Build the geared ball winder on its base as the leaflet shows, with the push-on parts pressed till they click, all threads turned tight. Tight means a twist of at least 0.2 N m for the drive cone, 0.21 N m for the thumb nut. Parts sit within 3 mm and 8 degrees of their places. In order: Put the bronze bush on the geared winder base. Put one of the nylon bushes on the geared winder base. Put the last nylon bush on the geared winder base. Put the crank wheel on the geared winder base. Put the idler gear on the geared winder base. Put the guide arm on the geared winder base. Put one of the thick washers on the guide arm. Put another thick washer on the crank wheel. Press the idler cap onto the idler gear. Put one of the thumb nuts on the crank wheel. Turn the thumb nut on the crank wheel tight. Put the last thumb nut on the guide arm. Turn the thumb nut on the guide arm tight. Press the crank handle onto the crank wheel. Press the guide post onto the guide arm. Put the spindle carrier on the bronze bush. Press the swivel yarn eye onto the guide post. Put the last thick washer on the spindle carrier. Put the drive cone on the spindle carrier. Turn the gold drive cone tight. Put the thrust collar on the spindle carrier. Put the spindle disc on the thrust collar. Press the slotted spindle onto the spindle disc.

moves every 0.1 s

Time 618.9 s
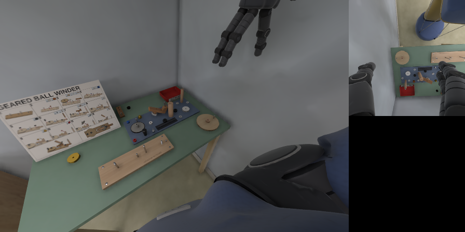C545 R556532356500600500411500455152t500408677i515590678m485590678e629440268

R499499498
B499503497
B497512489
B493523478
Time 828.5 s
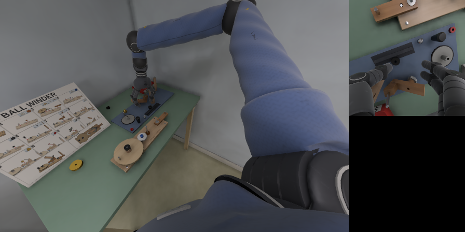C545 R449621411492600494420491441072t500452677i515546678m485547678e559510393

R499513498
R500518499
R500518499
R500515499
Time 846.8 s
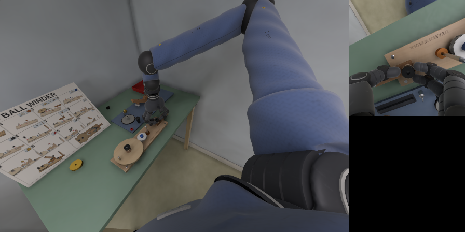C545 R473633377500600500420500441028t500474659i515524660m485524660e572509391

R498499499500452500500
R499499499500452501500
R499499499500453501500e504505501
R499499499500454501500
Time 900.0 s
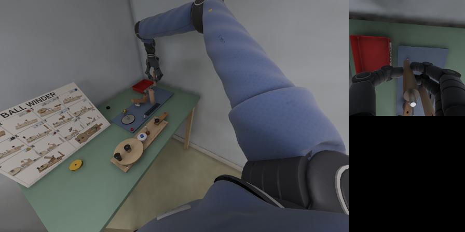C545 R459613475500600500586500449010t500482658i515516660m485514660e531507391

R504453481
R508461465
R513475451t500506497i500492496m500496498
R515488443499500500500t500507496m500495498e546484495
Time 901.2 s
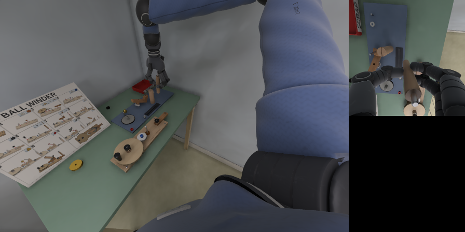C545 R475594412500600502586501449010t500482658i515516660m485514660e578487380

R511511450e515491491
R508522462e508501498
R505531478e503514507
R502532491498500500500e501523513
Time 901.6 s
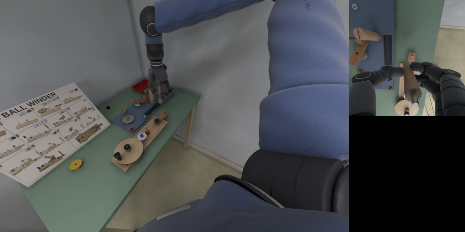C545 R479603397500600502586500450010t500482658i515516660m485514660e582486379

R500528497t500506497m500496498e501525513
R500520497t500505498i500492495
R500512497m500497499
R499505497
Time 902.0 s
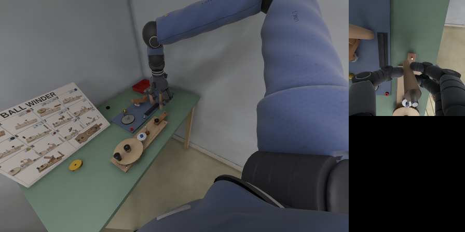C545 R479612396500600500586500450010t500482658i515516660m485514660e582493382

R499501498t500504498
hold
hold
hold
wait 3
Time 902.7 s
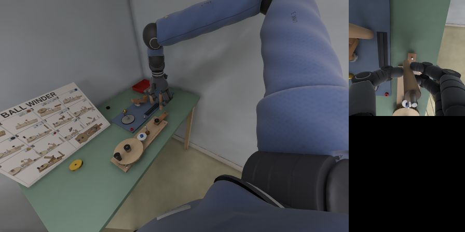C545 R479613396500600500586500450010t500482658i515515660m485514660e582494383

R504500498499500499500
R509502498499500498500
R511504498498500497500
R510506498498500497500
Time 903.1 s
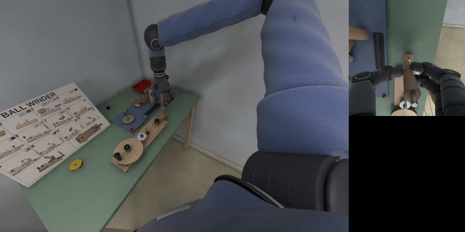C545 R482614395503600498586497450010t500482658i515515660m485514660e582494383

R506508498498500497500
R503507498499500497500
R500505499
R499503499500500499500
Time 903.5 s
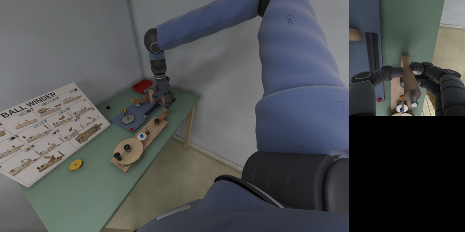C545 R484618395506600496586493450010t500482658i515515660m485514660e581496384

R500503499
R500503499
hold
hold
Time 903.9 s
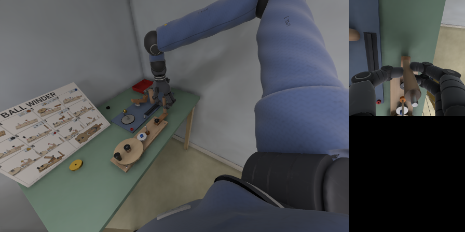C545 R484619395506600496586492450010t500482658i515515660m485514660e580497384

hold
R499503498t500507497i500489493m500495497
R500507498t500509497i500488493m500493497
R500508499t500510496i500487492
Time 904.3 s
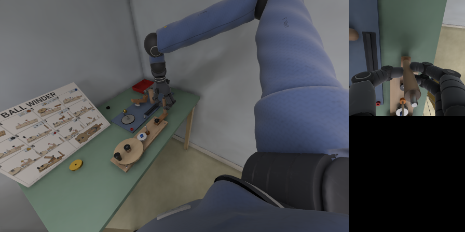C545 R484621395506600496586492450010t500482658i515515660m485513660e580498385

R500506499
R500504498
R500502498
R500503499m500492497
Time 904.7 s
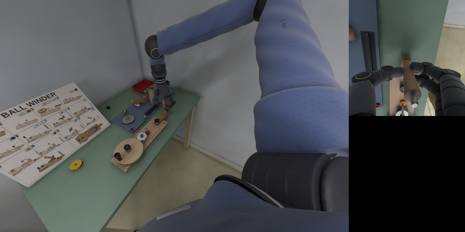C545 R484623395506600496586493450010t500482658i515515660m485513660e580499386

R500504499t500512495i500485491m500491496
R500505499t500513494i500484490m500490495
R500506499t500514493i500483490m500489495e499503502
R500506498e499502501
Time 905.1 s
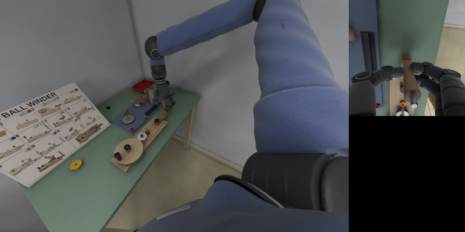C545 R484624396506600496586493450010t500482658i515516660m485513659e579499386

Rt500515491i500486493m500488493
hold
hold
R500502499t500512494i500489495m500491495
R500499499t500504499i500496499m500497499
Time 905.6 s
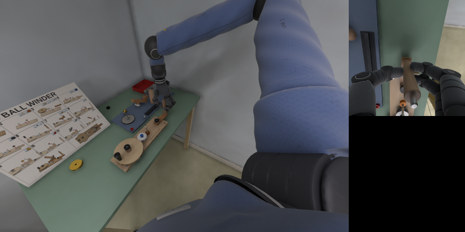C545 R484623396507600496586492450010t500482658i515516659m485513659e579498386

R500498499t500499500i500501500m500501500
Rt500498500i500502500m500502500
Rt500496500i500504500m500504500
Rt500495500i500505500m500504500
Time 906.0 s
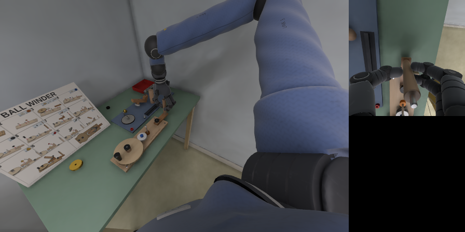C545 R484623395506600496586492450015t500479658i515518660m485516660e579498385

Rt500494500i500506500m500509500
Rt500497500
Rm500505500
R500498498t500498500i500503500m500503500
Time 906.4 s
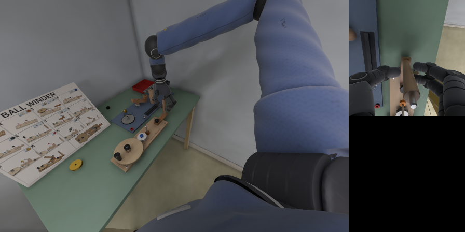C545 R484623395506600496586492450026t500475658i515523660m485523660e579498385

R500492498t500496500i500505500m500504500
R499485499t500496501
R499478499
R499472499
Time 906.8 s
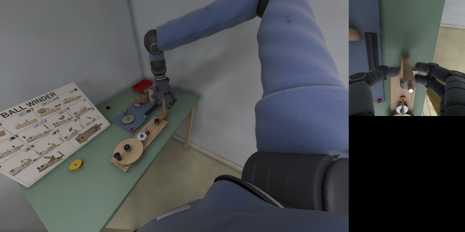C545 R484617395506600496586493450034t500471659i515528660m485527660e580496384

R499463500e504482491
R497458501499500500500e503479489
R488457510496503503500
R477462521493506506500
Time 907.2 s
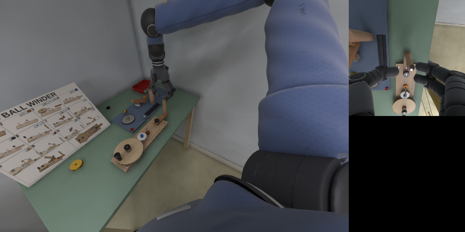C545 R481600398503600492585494447034t500471659i515528660m485527660e582489380

R466476533491507508500
R458491540490507508500e475514513
R454499542490508509500e471519516
R454500542491508510500e472524517
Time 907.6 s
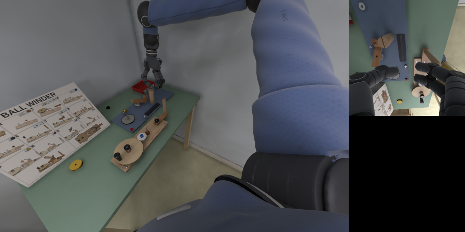C545 R466596412491598480580495440034t500471659i515528660m485527660e572492384

R455500542491509511500e474526516
R457504540492509512500
R463514534493508512500
R471525526493508511500
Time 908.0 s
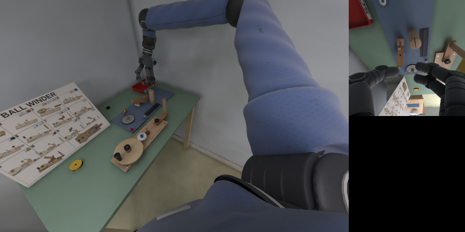C545 R448598429474591469573498432034t500471659i515528660m485527660e562503390

R482533512496506508500
R490535500499503504500
R494530492
R493524491
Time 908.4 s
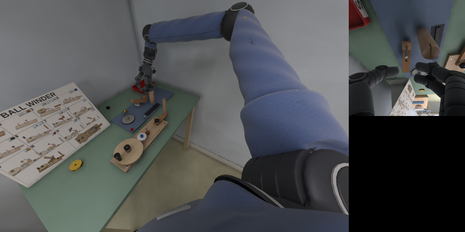C545 R441612431466588467570500428034t500471659i515528660m485527660e561516394

R494516493
R496511495
R498504497
hold
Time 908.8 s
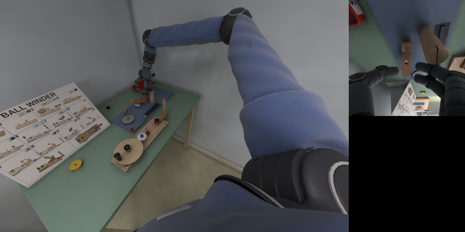C545 R440617430466588467570500428034t500471659i515528660m485527660e561519395

hold
R500499498
hold
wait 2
R496504496500499500500
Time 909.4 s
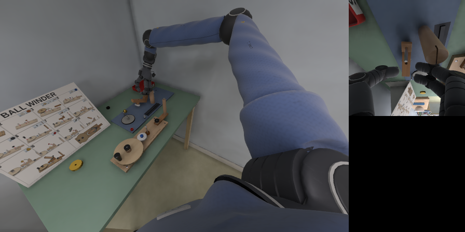C545 R440617430466588467570500428034t500471659i515528660m485527660e562519395

R493511493
R491519491500499500500
R491522490500499500500
R491522489500498500500
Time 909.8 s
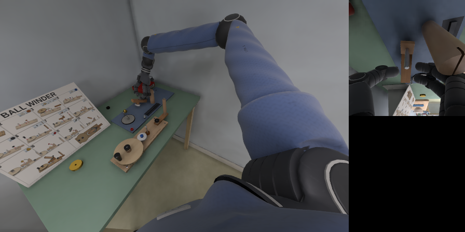C545 R437624427466588466571500430034t500471659i515528660m485527660e559524396

R492520489e490511503
R493515492500499500500
R495510494500499500500
R498505496
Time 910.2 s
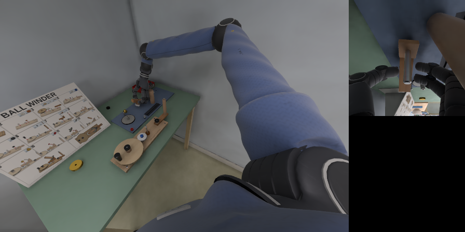C545 R434632423468588465573499431034t500471659i515528660m485527660e556527397

hold
hold
hold
Rt500507500i500492500m500492500
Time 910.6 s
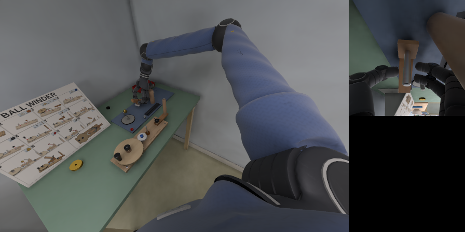C545 R434632423467588465573500431034t500471659i515528660m485527660e556527397

Ri500489500m500489500
Rm500494500
Rt500499500i500501500m500500499
Rt500504497i500499498m500498498
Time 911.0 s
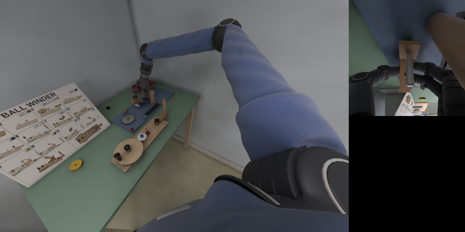C545 R434632423467588465573500431026t500474660i515522661m485522660e556527397

Rt500509494i500495496m500494496
Rt500512493i500491495m500491496
hold
Rt500511496i500491497m500490497
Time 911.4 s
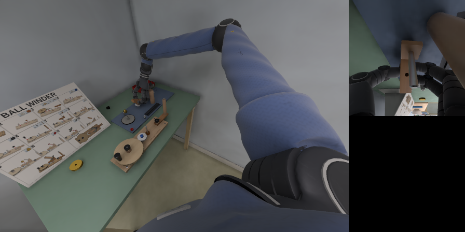C545 R434632423467588465573500431023t500476657i515521659m485522659e556527397

Rt500511496
hold
Rt500511495i500491496
hold
R499495499
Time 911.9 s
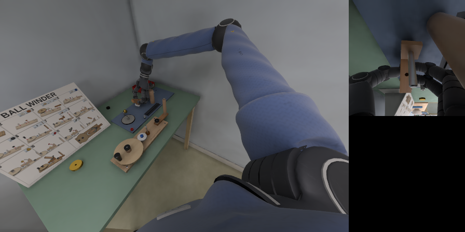C545 R434632423467588465573500431022t500477658i515521660m485521660e556527397

R499490499
R500482497
R502476494
R504473487502498499500
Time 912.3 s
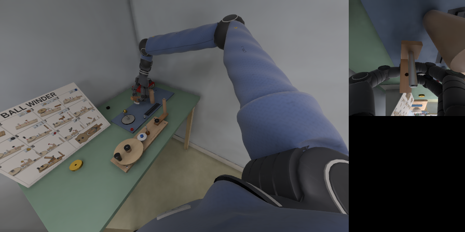C545 R434625422467588465573500431022t500476658i515521660m485521660e557524397

R508473476504497497500
R513478464505496495500
R517484454506495494500e513478493
R520488447506495494500e514479492
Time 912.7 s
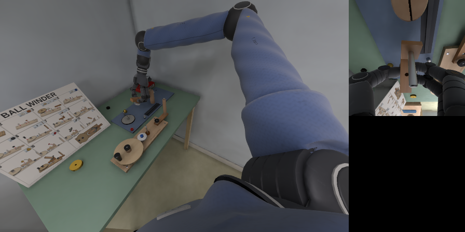C545 R440618409474592470576501435022t500477658i515521660m485521660e563515394

R522489444506495494500
R523490442506495494500
R522490442506494494500
R521491444506494494500e506484494
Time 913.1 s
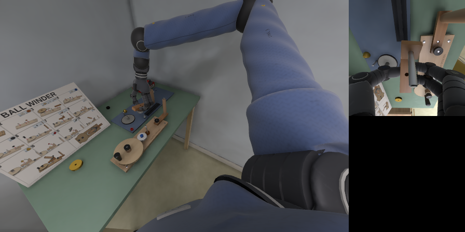C545 R449614386483596479580501441022t500477658i515521660m485521660e570508391

R519491447506495494500e502481493
R517492452506495495500e497482493
R515493458506495495500e493483494
R513493466506495495500
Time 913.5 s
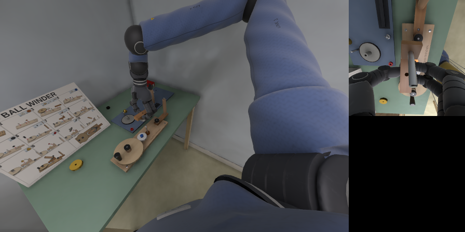C545 R457612366491599488584501446022t500477658i515521660m485521660e570499388

R510495472506495494500
R507496478506495495500
R504497484507495495500
R502497490505496496500
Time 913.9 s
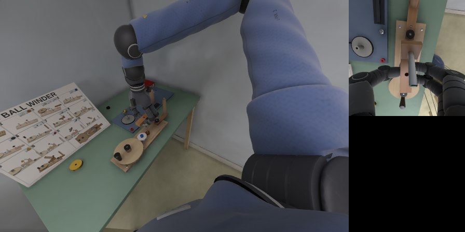C545 R461611357499600499588500453022t500477658i515521660m485521660e563493386

hold
R500498498
hold
hold
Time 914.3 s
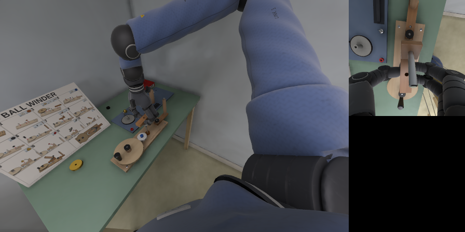C545 R462610357500600499589499454022t500477658i515521660m485521660e561491385

hold
R499499498501500500500
hold
hold
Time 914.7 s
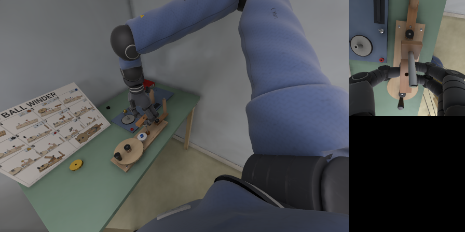C545 R462610357500600500589500454022t500477658i515521660m485521660e560491385

hold
R500504500498500497500
R499508500497501495500
R499508499498501496500
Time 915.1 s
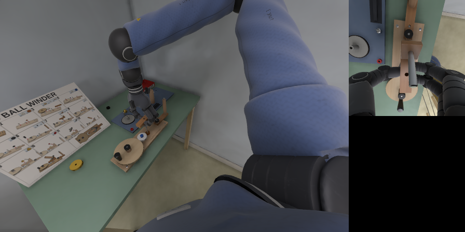C545 R462613357504600497588495453022t500477658i515521660m485521660e557492386

R499505499
R500503499e500501501
R500503498
hold
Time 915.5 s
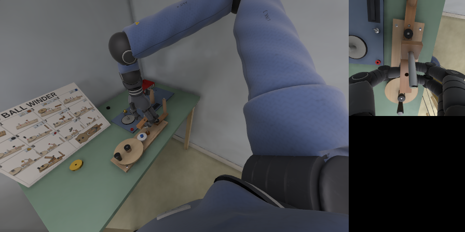C545 R462615357505600497588494453022t500477658i515521660m485521660e556493386

hold
hold
R500498499
R500497498
hold
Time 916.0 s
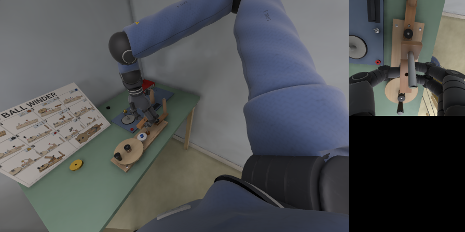C545 R462615357505600497588494453022t500476658i515521659m485521660e556493386

hold
R500499498
R500500498
R500502499t500510496m500490495
R499502499
